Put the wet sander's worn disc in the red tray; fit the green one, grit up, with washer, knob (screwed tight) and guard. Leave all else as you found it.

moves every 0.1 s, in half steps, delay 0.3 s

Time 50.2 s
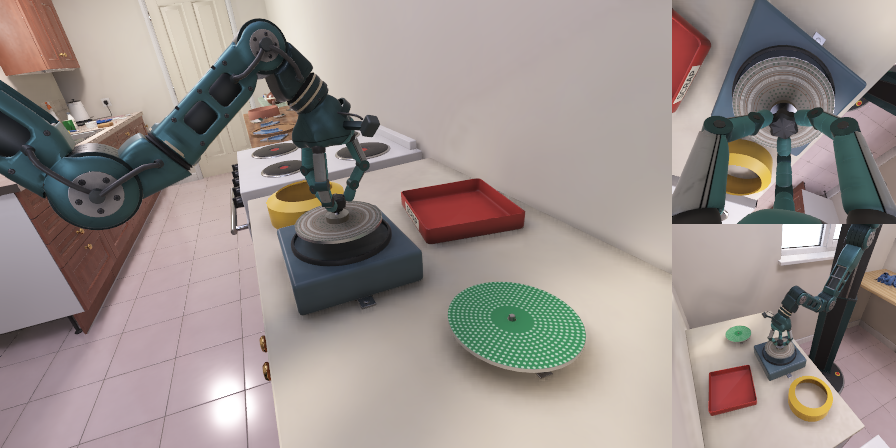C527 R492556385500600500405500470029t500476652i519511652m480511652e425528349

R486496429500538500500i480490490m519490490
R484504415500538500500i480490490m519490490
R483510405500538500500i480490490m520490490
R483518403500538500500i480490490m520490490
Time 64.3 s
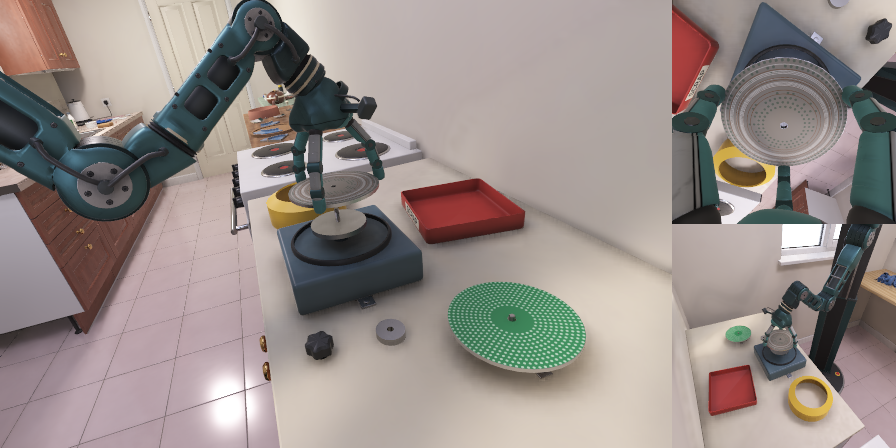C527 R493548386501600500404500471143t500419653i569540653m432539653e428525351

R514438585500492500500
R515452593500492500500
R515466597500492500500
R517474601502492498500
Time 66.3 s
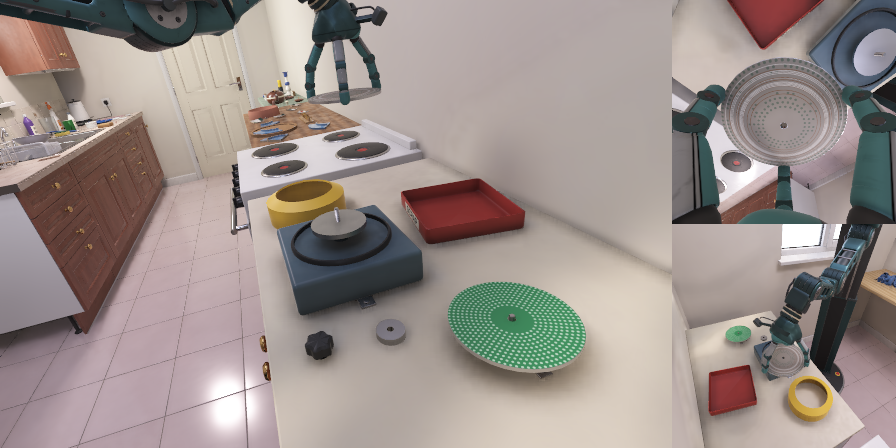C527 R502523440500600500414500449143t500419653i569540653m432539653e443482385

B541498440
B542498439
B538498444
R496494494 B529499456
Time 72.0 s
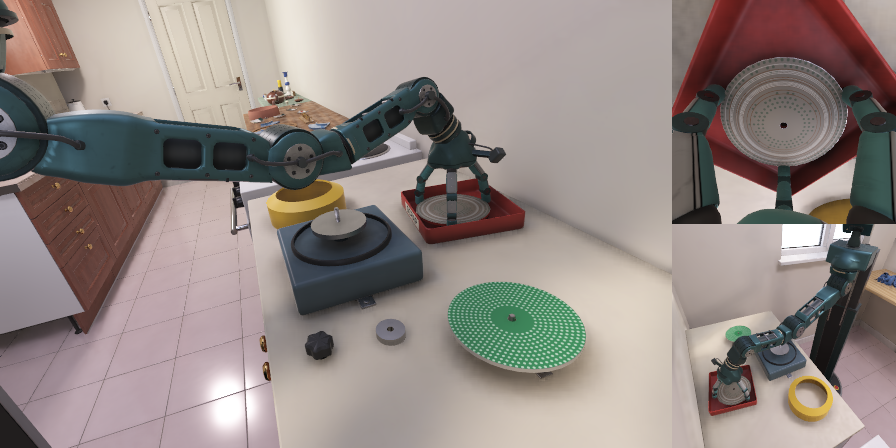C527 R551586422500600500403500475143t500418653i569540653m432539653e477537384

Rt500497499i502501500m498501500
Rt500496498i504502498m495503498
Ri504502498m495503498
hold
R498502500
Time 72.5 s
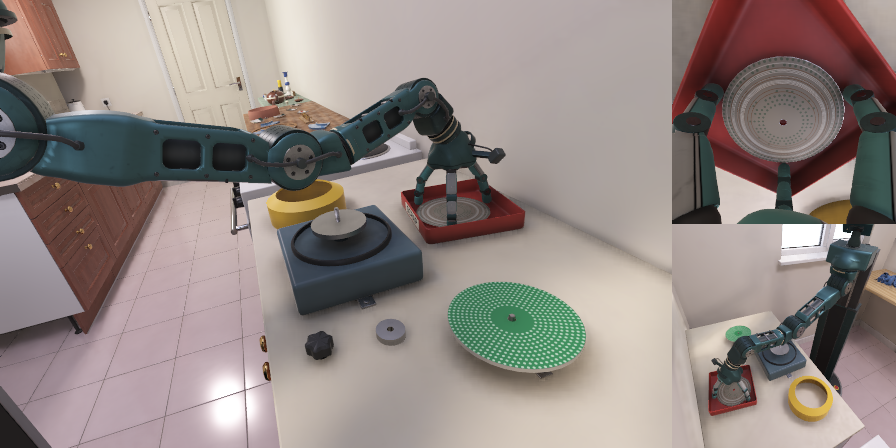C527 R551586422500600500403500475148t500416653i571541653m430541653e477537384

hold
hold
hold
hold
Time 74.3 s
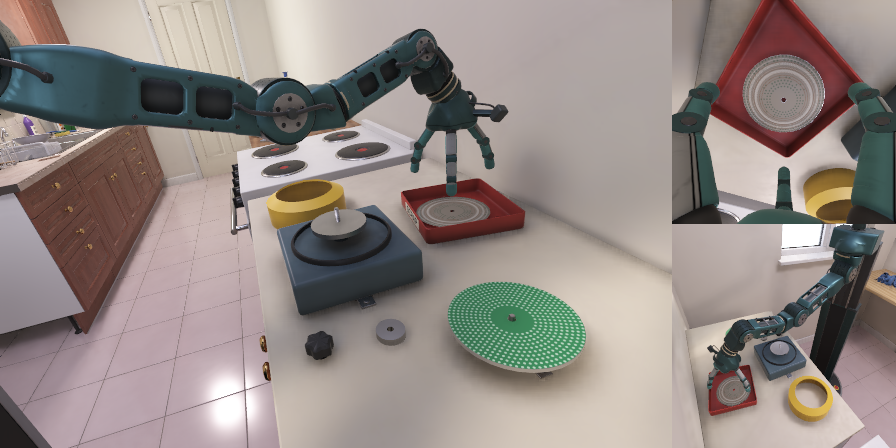C527 R551566422500600500403500475148t500413651i575543651m425543651e477519384

R500462500e500460500
R500464500e500460498
R500460500e500458500
R500458500e500458500
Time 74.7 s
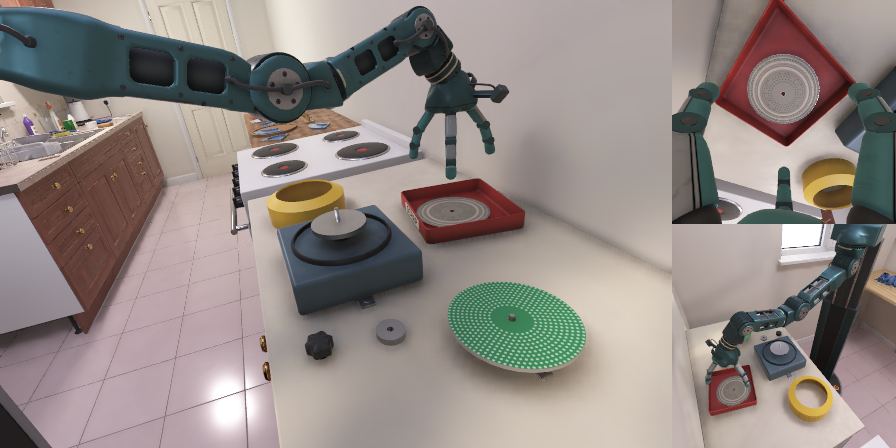C527 R550558422500600500403500475148t500413651i575543651m425543651e477511384

R500458500e500460500
R500462500e500462500
R500462500e500462500
R500462500e500462500
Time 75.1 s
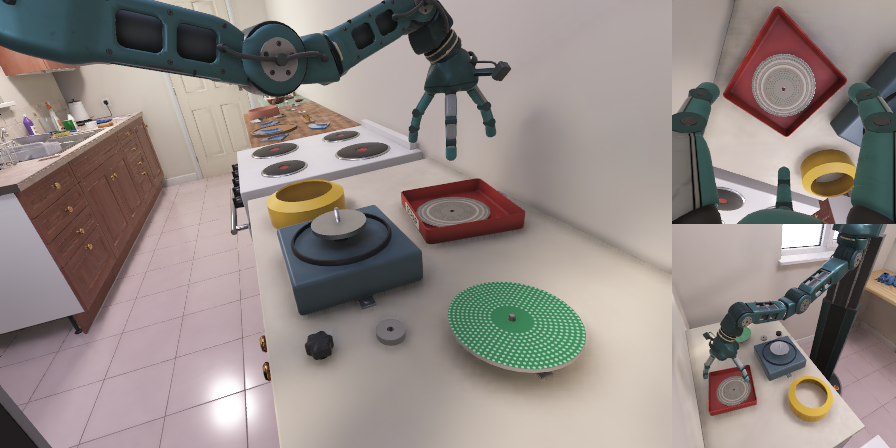C527 R551549422500600500403500475148t500413651i575543651m425543651e477502384

R500462500e500462498
R500466500e500464498
R500472500e498466498
R500482498e498474498
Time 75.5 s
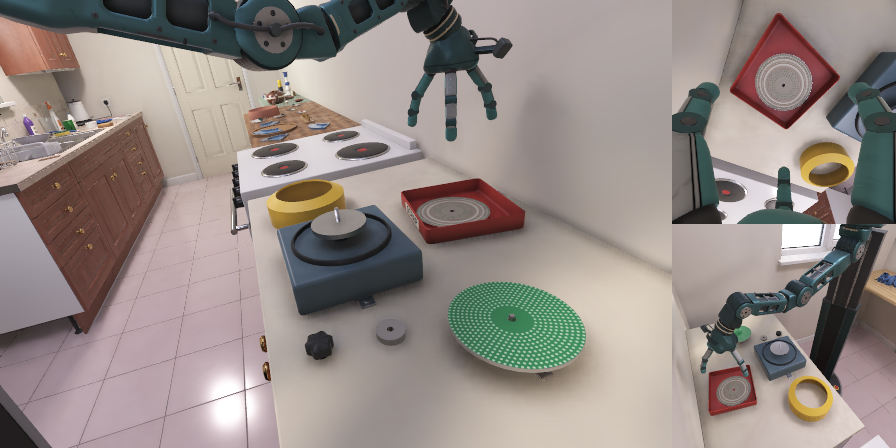C527 R551541422500600500403500475148t500413651i575543651m425543651e477493384

hold
R500500500
hold
hold
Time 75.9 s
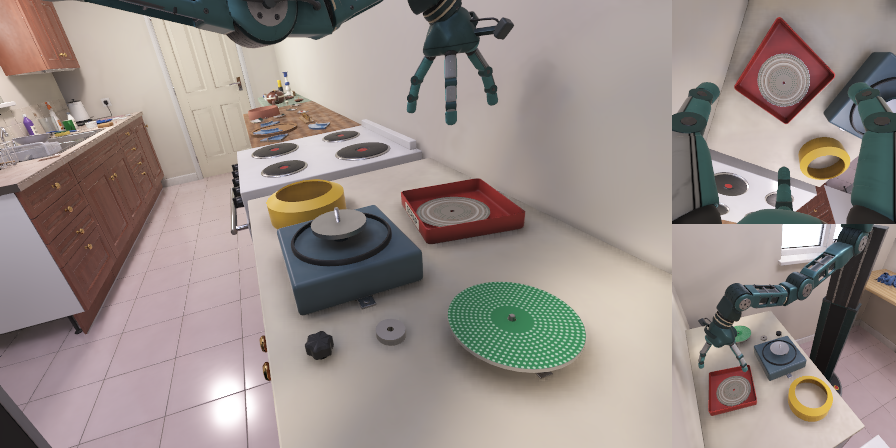C527 R551535422500600500403500475148t500413651i575543651m425543651e477486384

hold
R497498482500504500500t500498499i502501499m498501499
R496498460500510500500t500496497i504502497m496502497
R495500434500514500500i504502498m496502498
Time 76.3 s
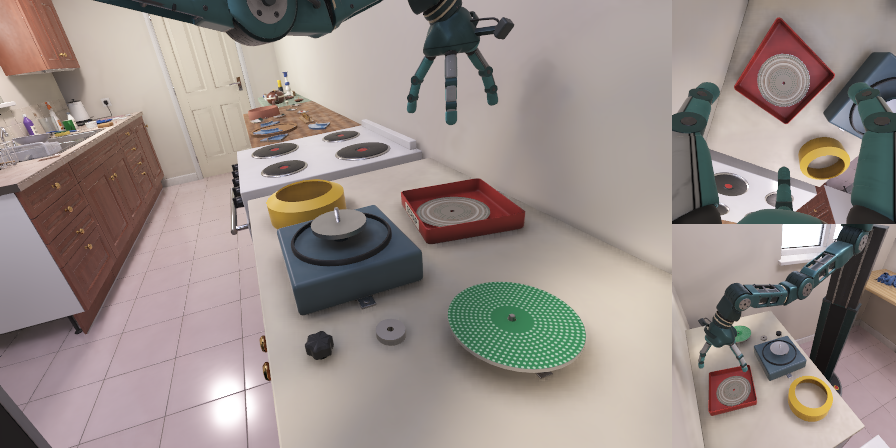C527 R551535422500600500403500475148t500413651i575543651m425543651e477486384

R494500416500516500500
R493502400500516500500
R491502393500514502500
R490504391500514502500
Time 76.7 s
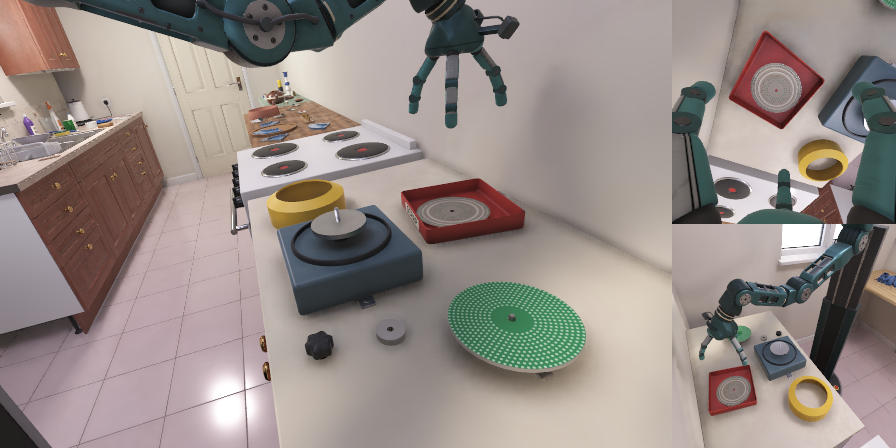C527 R550535411501600500402501482148t500409649i578545649m422545649e476493380

R492506391498516500500
R491512393498516500500
R491516393500516502500
R491520393500516502500
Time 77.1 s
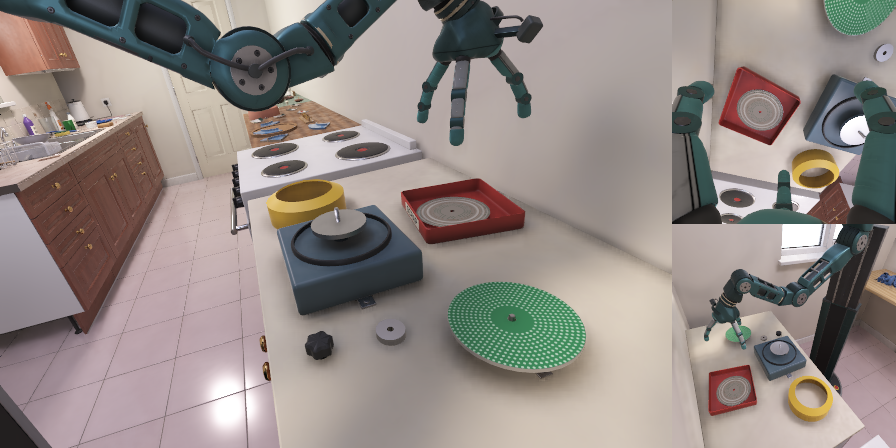C527 R548536388500600501400501494148t500409648i579546649m421546649e473504368

R493524394498518500500
R491532397498518500500
R491540401500518500500
R493550406500516500500
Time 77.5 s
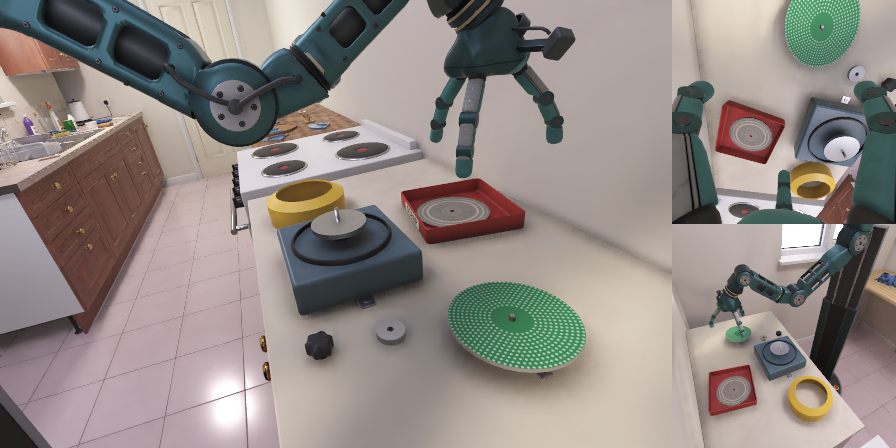C527 R546540365500600500400500506148t500409648i579546649m421546649e471512357

R495560412498514500500
R494574426498514500500
R495580442500512500500
R496578462500512500500
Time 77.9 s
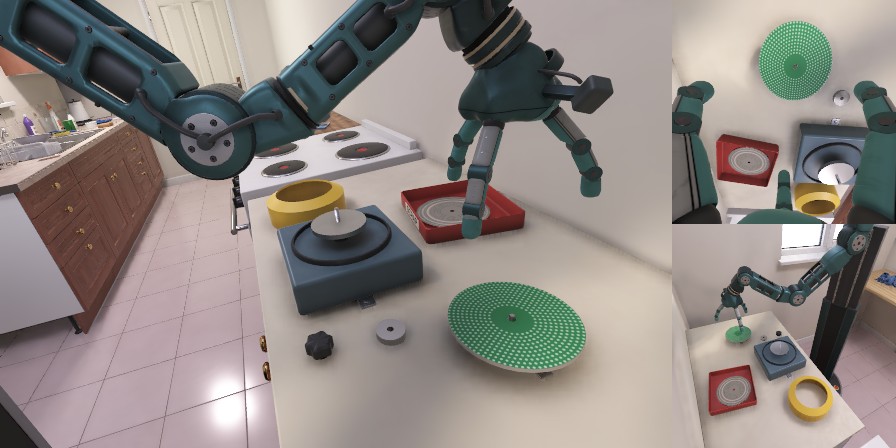C527 R544549343500600500402500519148t500409648i579546649m421546649e467517346

R499568480500512500500
R500554492498510500500
R500538496498510498500
R498520500
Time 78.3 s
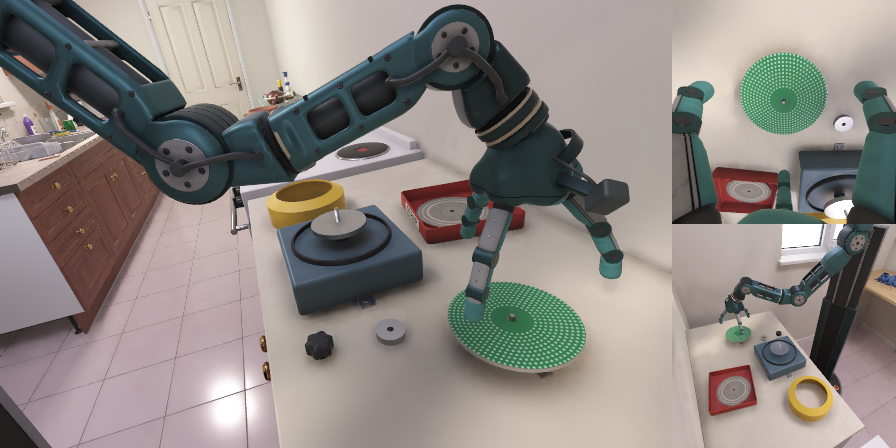C527 R543566332500600500404500528148t500409648i579546649m421546649e462521341

R498506500500502500500
hold
hold
hold
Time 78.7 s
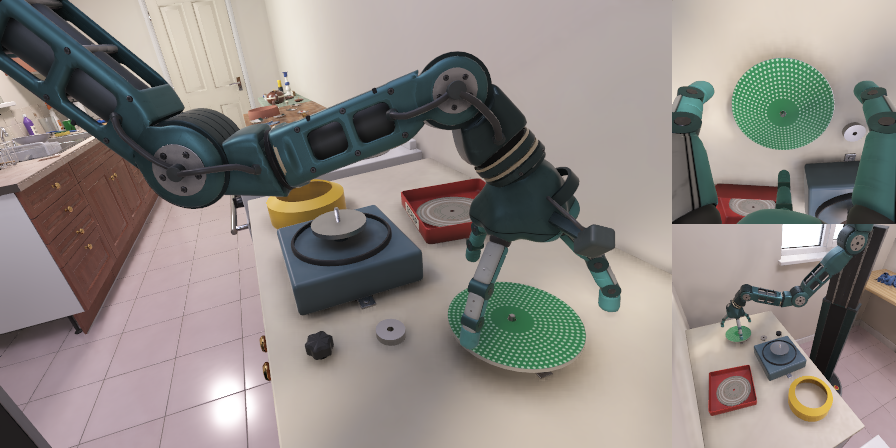C527 R543573331500600500406500534148t500409648i579546649m421546649e461522341

hold
R500498502
hold
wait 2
R502510500
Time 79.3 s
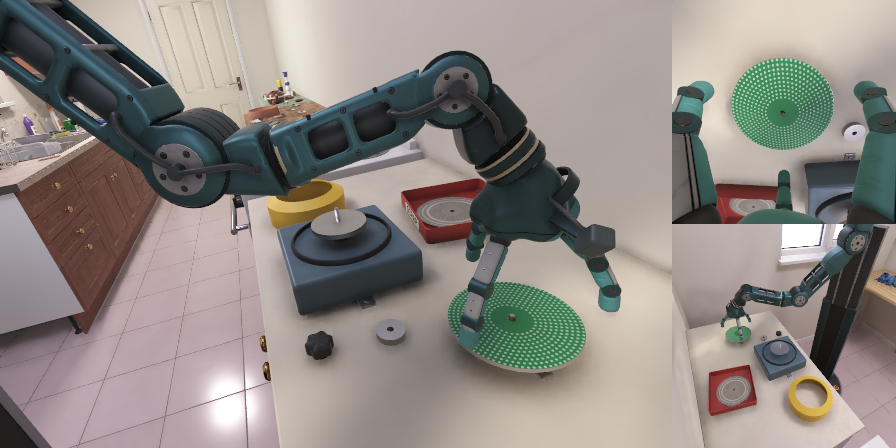C527 R543573331500600500406500534148t500409648i579546649m421546649e461522341

R504522502
R502532502
R500534500t500503502i496498502m504498502
R498528500t500506503i495497503m506497503
R500520500t500505503i495497503m506497503
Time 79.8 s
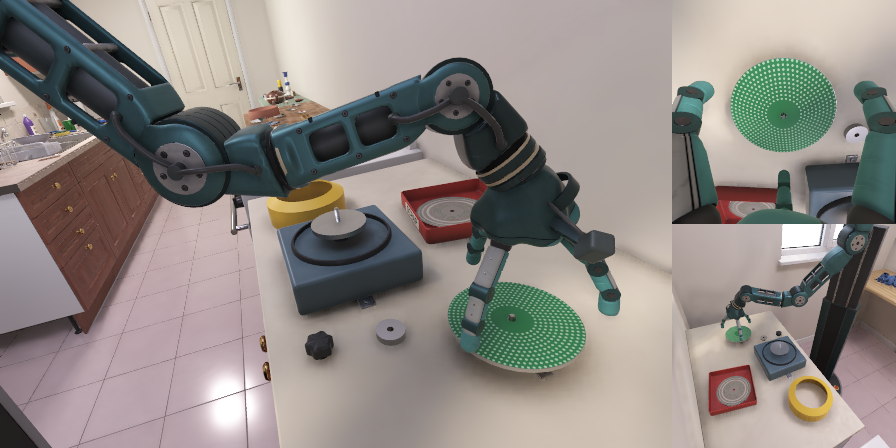C527 R543575332500600500406500534148t500409648i579546649m421546649e461522341

Ri496498502
R500502500t500501501i496498501m503498501
Rt500502501i496498501m504498501
Rt500503501i495497501m506497501
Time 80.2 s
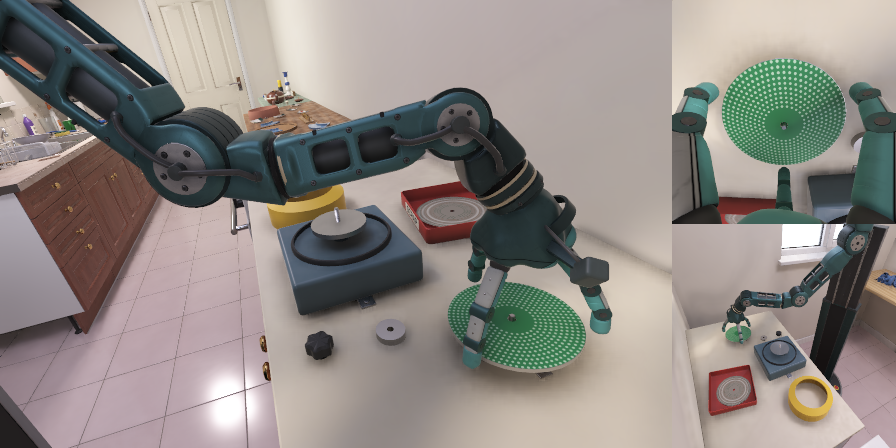C527 R543581332500600500406500534148t500414651i575543651m425543651e461522341

Rt500505500i495497500m505497500
Rt500505500i499500500m501500500
Rt500505500
Rt500502501i494497502m506497502
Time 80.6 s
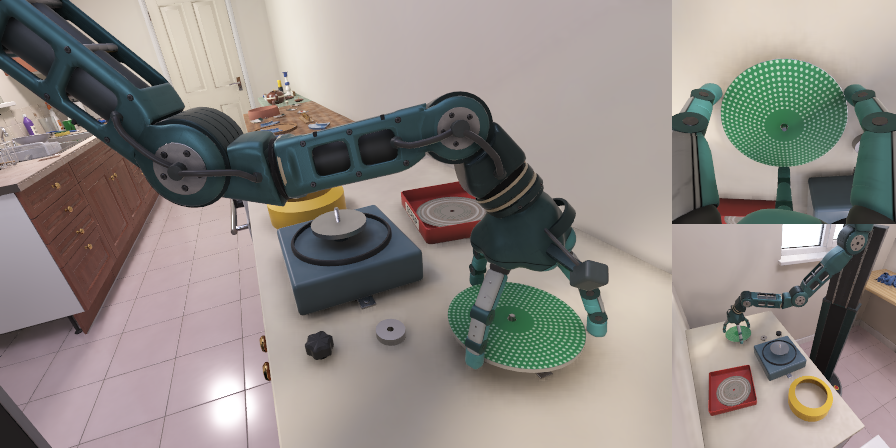C527 R543581332500600500406500534148t500416652i571541652m429541652e461522341

Rt500506503i485492504m515492504
Rt500512504i478488505m522488505
Rt500514503i477487504m523487504
Rt500514503i478488504m522488504
Ri478488504m522488504
Ri478488504m522488504
Ri478488504m522488504
R500496500
R500478500
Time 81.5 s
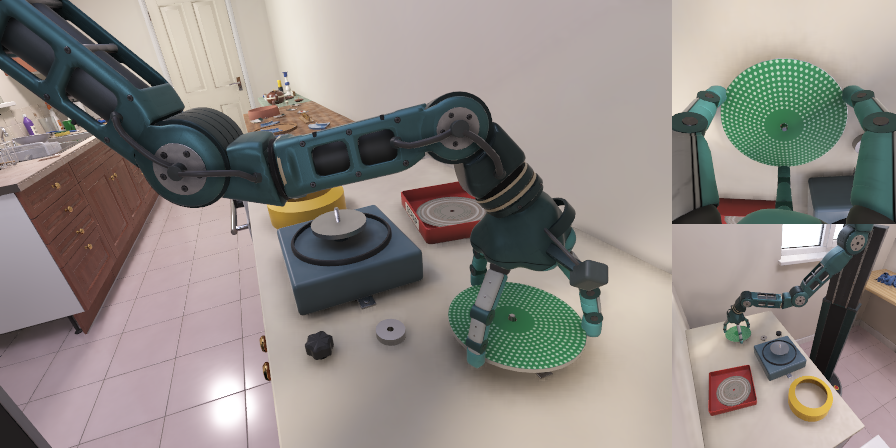C527 R544581332500600500406500534143t500421653i569540652m431540652e461522341

R498456502500498500500
R491438510500492500500
R483430517500488500500
R468430534500486500500
R451438550500484500500i478489504m522489504
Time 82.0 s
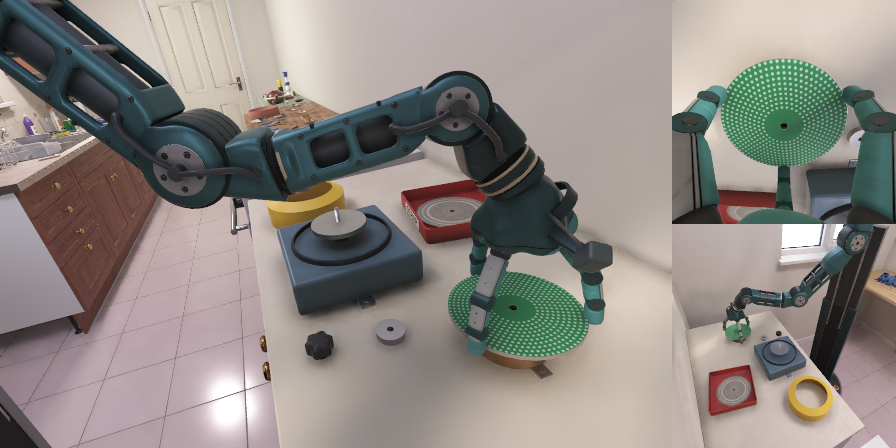C527 R543575332500600500405500533143t500421653i569540652m431540652e461522341

R439452563500484502500i478489504m522489504
R432462571500484502500i477489504m522489504
R428472574500484502500i477489504m522489504
R426478576502484502500t500513503i477489504m523489504
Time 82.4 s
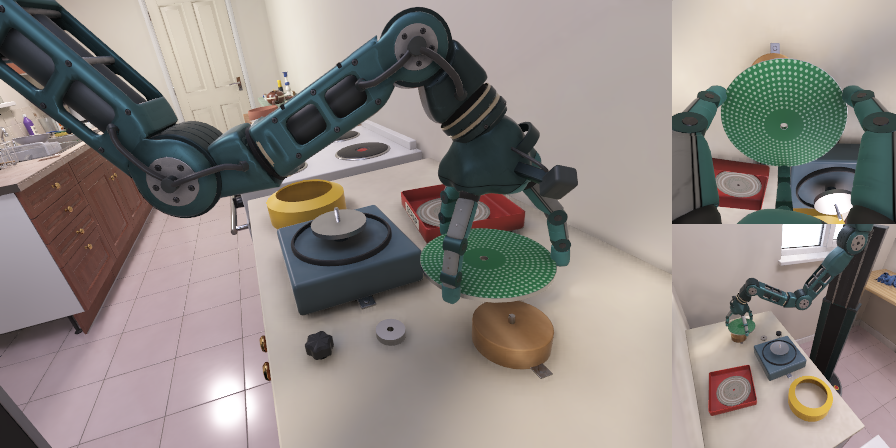C527 R535561340501600499402501522143t500421653i569540652m431540652e456525343

R426484576502484502500i477489504m523489504
R426490576500484500500i477489504m523489504
R426494576500486500500i477489504m523489504
R428494576502486502500i477489504m523489504
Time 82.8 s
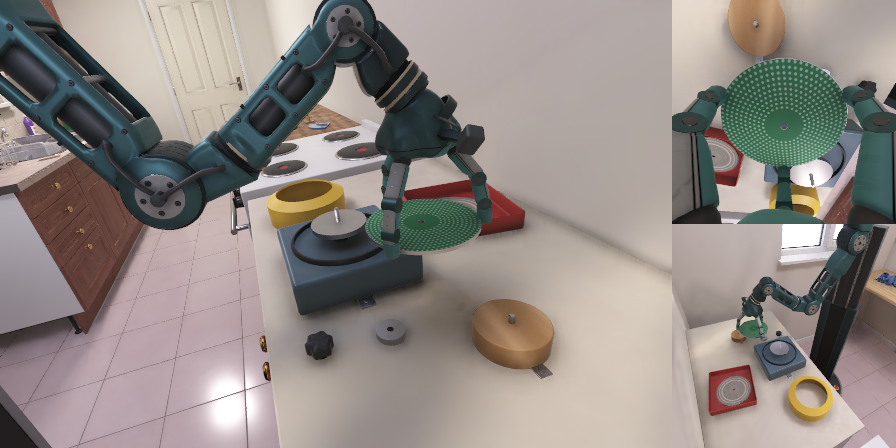C527 R520556357501600500400501510143t500421653i569540652m431540652e447531349

R432496573502484502500i477489504m523489504
R437500565500484502500i477489504m523489504
R447504553500484502500i477489504m523489504
R460506542500484500500i477489504m523490504
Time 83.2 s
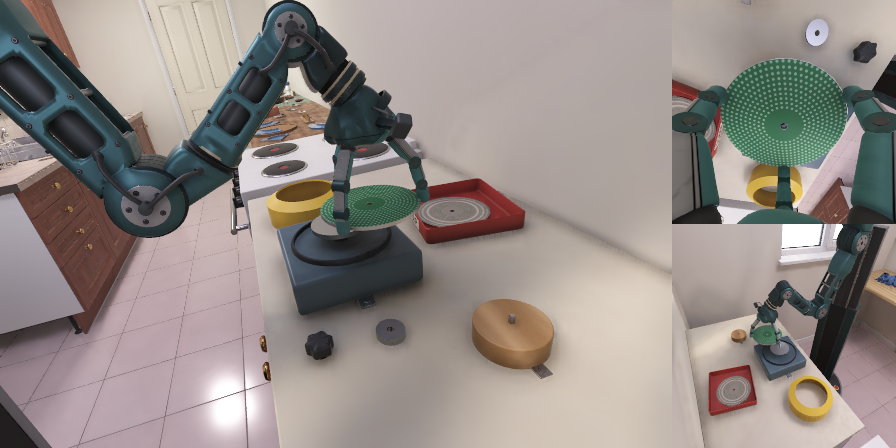C527 R504554373501600500400501498143t500421653i569540652m431540652e437535354

R475512527502486500500i477489504m523490504
R485516515502486502500i477490504m523490504
Ri477490504m523490504
Ri477490504m523490504
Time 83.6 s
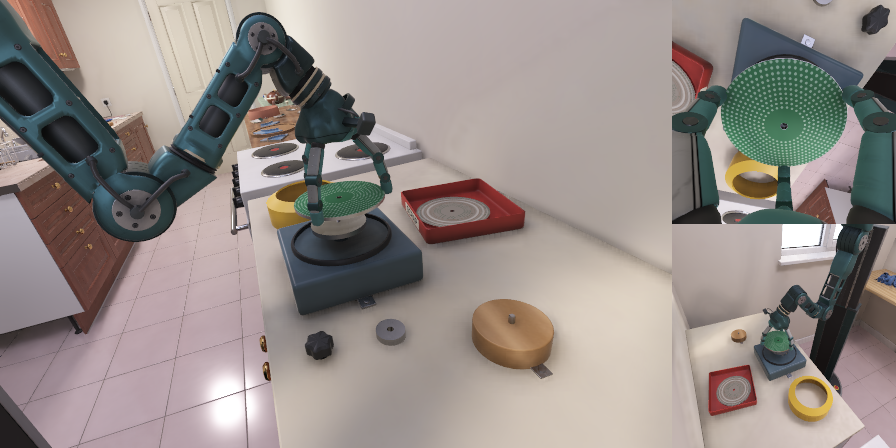C527 R494556384501600499401501486143t500421654i569540652m431540652e430537356

Ri477490504m523490504
Ri476490504m523490504
R500500500i476490504m523490504
R498502500i476490504m523490504
